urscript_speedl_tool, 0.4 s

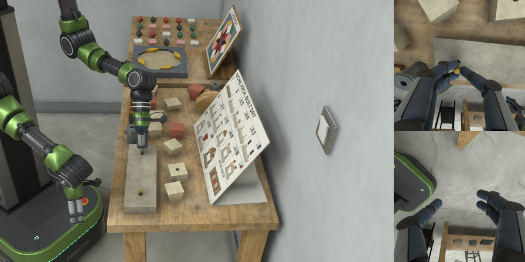R -324 1037 863, -6 99 -9, 38 -6 -92, 65, tips 0 -42 145, 12 40 146, -12 40 146. L -129 938 1087, 0 100 0, 7 0 -100, 0, tips 0 9 145, 12 -10 147, -12 -7 147. Base. Camera 1772, 4 62 78, 100 -7 0

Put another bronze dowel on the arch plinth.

speedl(in_tool([0.000, 0.000, 0.000, 0.00, 0.00, 0.00]), a=5) # right
rq_move(123) # right
set_thumb([0.000, 0.000, 0.000]) # right
set_index([0.000, 0.000, 0.000]) # right
set_middle([0.000, 0.000, 0.000]) # right
speedl(in_tool([0.000, 0.000, 0.020, 0.00, 0.00, 0.00]), a=5) # left
rq_move(255) # left
set_thumb([0.000, 0.000, 0.000]) # left
set_index([0.000, 0.000, 0.000]) # left
set_middle([0.000, 0.000, 0.000]) # left
set_base([0.000, 0.000, 0.000])
